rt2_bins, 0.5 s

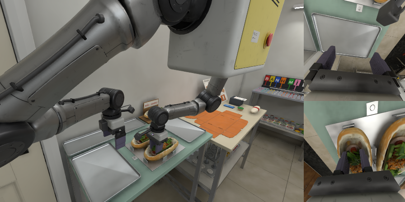R 199 55 57, 0 0 -100, 100 0 0, 29. L 254 245 163, 0 -1 -100, -100 0 0, 94. Camera -201 462 514, 69 -63 -35, -66 -75 4

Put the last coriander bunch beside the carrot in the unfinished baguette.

0 128 128 133 128 128 128 134 128 128 128 128 128 128 1
